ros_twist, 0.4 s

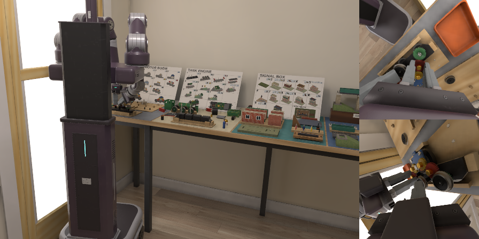R 343 -6 72, 47 64 -60, -36 -48 -80, 0. L 384 42 60, 0 0 -100, 92 39 0, 23. Base. Camera -1591 -627 507, 96 12 -26, 13 -99 3

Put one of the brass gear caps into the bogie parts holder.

right_twist: {linear: {x: 0.000, y: 0.000, z: 0.000}, angular: {x: 0.00, y: 0.00, z: 0.00}}
right_gripper: {position: 0.000}
left_twist: {linear: {x: 0.000, y: -0.002, z: 0.000}, angular: {x: 0.00, y: 0.00, z: 0.00}}
left_gripper: {position: 0.000}
cmd_vel: {linear: {x: 0.000, y: 0.000}, angular: {z: 0.000}}
